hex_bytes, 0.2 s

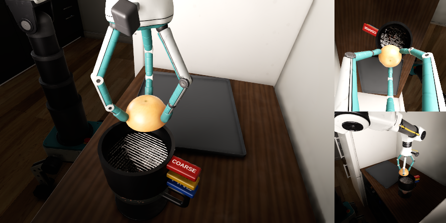R -26 222 277, 3 100 1, -84 2 54, 63, tips 0 -37 199, 33 19 199, -33 19 199. Base. Camera 440, 3 63 77, 100 -5 0

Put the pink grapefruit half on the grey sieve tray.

6268378249306956C0B9D800800800800800800800800800800800800
